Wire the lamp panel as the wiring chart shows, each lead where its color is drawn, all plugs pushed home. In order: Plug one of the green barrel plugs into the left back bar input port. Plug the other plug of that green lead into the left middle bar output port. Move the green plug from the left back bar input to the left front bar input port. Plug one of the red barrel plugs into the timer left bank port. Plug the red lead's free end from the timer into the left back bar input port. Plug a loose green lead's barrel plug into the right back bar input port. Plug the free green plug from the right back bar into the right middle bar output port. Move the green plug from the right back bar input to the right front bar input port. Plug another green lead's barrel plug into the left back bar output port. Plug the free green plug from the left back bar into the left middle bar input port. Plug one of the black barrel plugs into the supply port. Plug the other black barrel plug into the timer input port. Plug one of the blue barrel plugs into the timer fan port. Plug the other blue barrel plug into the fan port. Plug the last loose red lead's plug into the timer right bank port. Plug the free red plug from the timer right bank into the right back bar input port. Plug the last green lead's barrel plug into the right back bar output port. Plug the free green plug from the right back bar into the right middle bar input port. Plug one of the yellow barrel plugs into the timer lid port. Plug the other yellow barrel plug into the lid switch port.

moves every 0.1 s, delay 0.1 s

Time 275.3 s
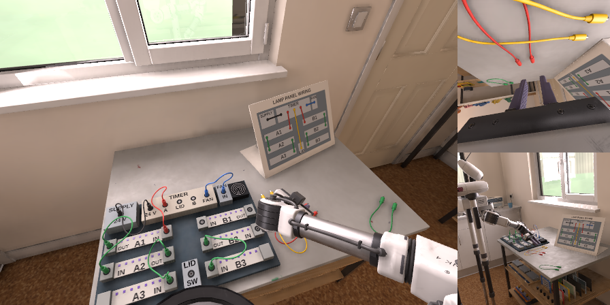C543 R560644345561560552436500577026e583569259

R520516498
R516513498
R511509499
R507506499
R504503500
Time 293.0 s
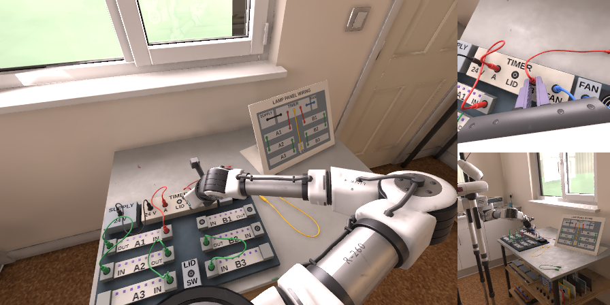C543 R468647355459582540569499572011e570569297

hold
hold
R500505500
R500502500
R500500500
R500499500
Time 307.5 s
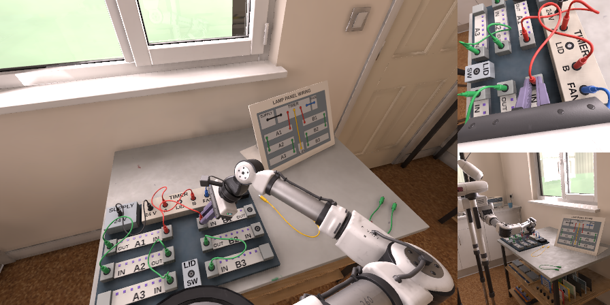C543 R477649334440578482472500596011e576598280

R500510500
hold
hold
R500504500
R500502500
R500500500
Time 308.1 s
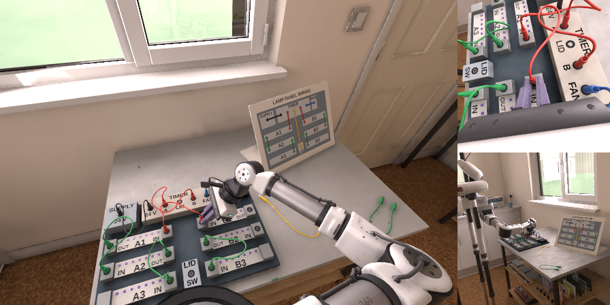C543 R477650334440578482472500596011e576599280

R500499500
hold
hold
R500499500500500500515
hold
hold
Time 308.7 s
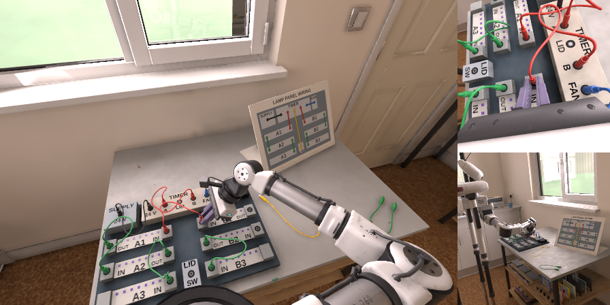C543 R477650334441579482472501596011e576598280

hold
hold
hold
R502498500
R504495501
R506491502
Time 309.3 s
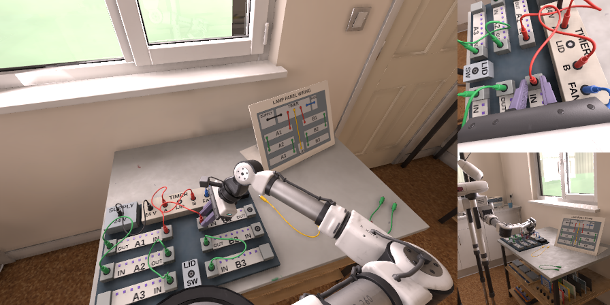C543 R477650334441579482472501596026e576598280

R509488503
R510481503
R511473503e504486497
R509464503e505480498
R507458502e504477500
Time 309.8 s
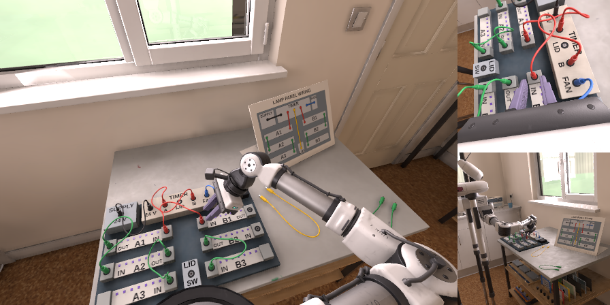C543 R482641335441579482472501596026e577594278

R504452501e503478501
R502447501e502475503
R501448500e500475505
R500454500e499478505
R499464500e499483504
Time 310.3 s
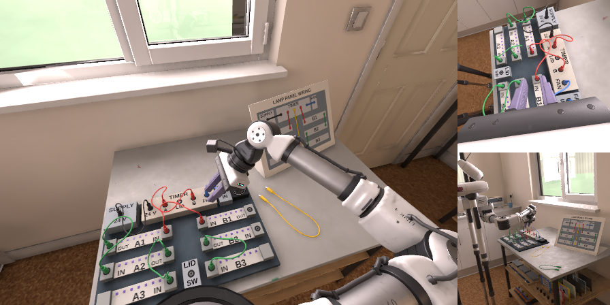C543 R484616336441579483472500596026e579581279

R499473500e500488503
R500484500
hold
R500499500
hold
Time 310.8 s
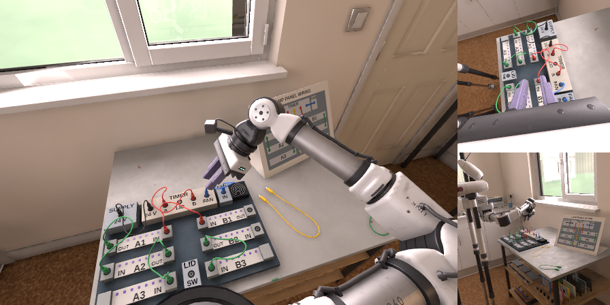C543 R484605336441579482472500596026e578576280

hold
R500500500 B498498500
B492491500
B484481500
B476471500
B472466500
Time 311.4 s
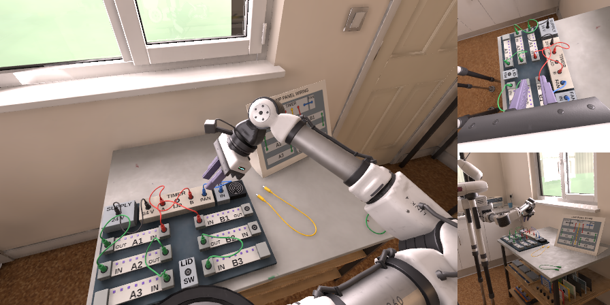C543 R484605336441579482472501596026e579576280

B471465500
B473469500
B478475500
B486484500
hold
